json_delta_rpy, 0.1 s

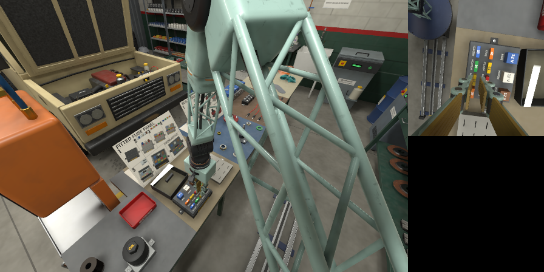R 391 534 100, 1 0 -100, 0 100 0, 16. Camera 48 260 872, 60 44 -67, 59 -80 0

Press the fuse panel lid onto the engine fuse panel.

{"arm": {"position": {"x": -2.4, "y": 18.0, "z": 3.2}, "rotation": {"roll": 0.1, "pitch": 0.0, "yaw": 0.5}, "grip": 0.18}}
